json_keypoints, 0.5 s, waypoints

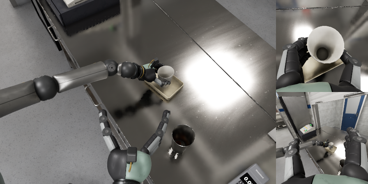R 508 -54 560, 60 79 -7, 79 -61 -3, 126, tips 0 -75 145, 23 74 147, 0 74 147, -23 74 147. L 864 254 77, 79 -20 -58, -24 -97 0, 63, tips 0 46 145, 23 -33 147, 0 -34 147, -23 -30 146. Camera 402 -251 1069, 26 43 -86, 84 -54 -1
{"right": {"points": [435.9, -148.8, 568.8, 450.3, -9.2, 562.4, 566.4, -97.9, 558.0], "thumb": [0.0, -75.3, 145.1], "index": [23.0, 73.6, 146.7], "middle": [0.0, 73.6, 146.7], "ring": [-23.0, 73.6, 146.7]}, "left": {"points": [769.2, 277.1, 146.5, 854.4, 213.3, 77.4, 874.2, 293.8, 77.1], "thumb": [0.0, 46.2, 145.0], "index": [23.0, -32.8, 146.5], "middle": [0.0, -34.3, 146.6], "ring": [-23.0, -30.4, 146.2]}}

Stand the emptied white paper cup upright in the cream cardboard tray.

{"right": {"points": [436.0, -148.9, 568.6, 450.5, -9.3, 562.2, 566.5, -97.9, 558.0]}, "left": {"points": [768.8, 276.8, 144.4, 854.1, 213.3, 75.1, 873.7, 293.3, 74.9], "thumb": [0.0, 47.1, 145.0], "index": [23.0, -32.8, 147.5], "middle": [0.0, -35.1, 146.5], "ring": [-23.0, -30.5, 147.2]}}
